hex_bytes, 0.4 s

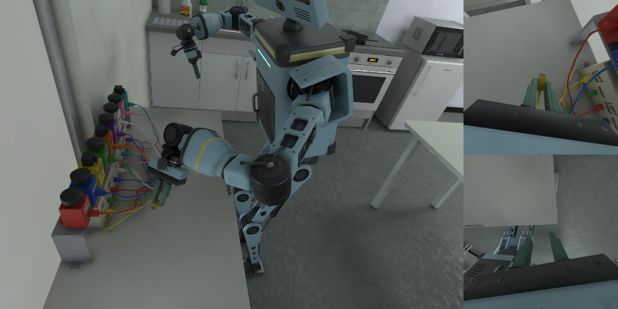R -96 592 1368, 37 90 -22, -11 28 96, 34. L -137 662 585, -23 86 -46, -90 0 44, 15. Base. Camera 798, 8 62 78, 99 -13 0

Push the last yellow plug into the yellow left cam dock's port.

800800800800800800B0E79CA6370B51280ACE9FFF800800800
